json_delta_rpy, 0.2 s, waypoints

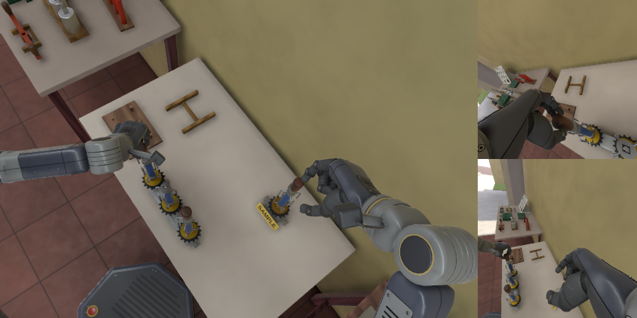R 476 -212 1391, -21 37 -90, 87 49 0, 24, tips 15 20 124, 15 74 125, 7 43 74, -10 40 66, -22 39 60. L 443 203 1059, 0 0 -100, -88 -47 0, 22, tips 15 -27 124, 24 -64 125, 6 -65 125, -10 -40 63, -21 -39 57. Base. Camera 232 -172 1946, 37 15 -92, 59 -80 10

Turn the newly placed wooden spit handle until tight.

{"right": {"position": {"x": -0.1, "y": -0.1, "z": 0.1}, "thumb": {"thumb_x": 0.1, "thumb_y": 0.0, "thumb_z": 0.0}, "index": {"index_x": 0.0, "index_y": -1.0, "index_z": 0.0}, "middle": {"middle_x": -0.4, "middle_y": 0.5, "middle_z": -0.2}, "ring": {"ring_x": -0.1, "ring_y": 0.0, "ring_z": -0.1}, "little": {"little_x": 0.5, "little_y": 0.0, "little_z": -0.6}}, "left": {"position": {"x": -0.2, "y": -0.2, "z": 0.4}, "rotation": {"roll": 0.0, "pitch": 0.1, "yaw": -6.5}, "grip": 0.08, "thumb": {"thumb_x": 1.1, "thumb_y": -16.2, "thumb_z": -4.4}, "index": {"index_x": -2.0, "index_y": 10.0, "index_z": -2.5}, "middle": {"middle_x": -0.2, "middle_y": 6.3, "middle_z": -2.2}, "ring": {"ring_x": 0.0, "ring_y": 0.0, "ring_z": -3.0}, "little": {"little_x": 1.0, "little_y": -0.5, "little_z": -2.1}}, "base": {"forward": -0.2, "left": -0.1, "turn_left": 0.0}}
